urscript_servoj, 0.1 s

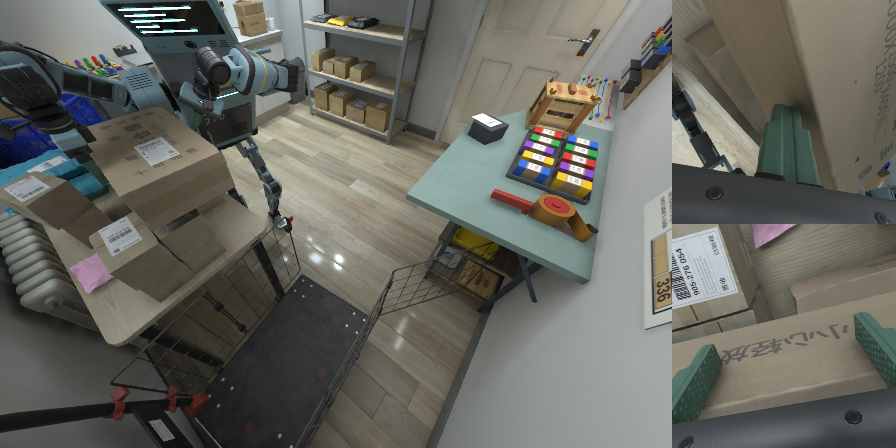R joints 8 132 26 84 125 -94 93, 489 -463 1095, -5 -7 -100, -99 -15 6, 104. L joints 132 -4 -70 69 -63 81 -130, 444 -184 1101, -26 -56 -79, -37 -69 62, 0. Torso joints 348. Base. Camera 1314 -263 1490, -51 38 -77, 61 79 -2
servoj([0.1324, 2.3072, 0.4555, 1.4618, 2.1757, -1.6364, 1.6274]) # right
rq_move(14) # right
servoj([2.3038, -0.0671, -1.2270, 1.2033, -1.0939, 1.4145, -2.2604]) # left
rq_move(255) # left
set_torso([0.348])
set_base([0.000, 0.000, 0.0000])

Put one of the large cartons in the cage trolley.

servoj([0.1436, 2.3220, 0.4643, 1.4825, 2.1894, -1.6344, 1.6549]) # right
servoj([2.2984, -0.0705, -1.2155, 1.2156, -1.0996, 1.3678, -2.2558]) # left
set_base([0.009, 0.002, 0.0030])
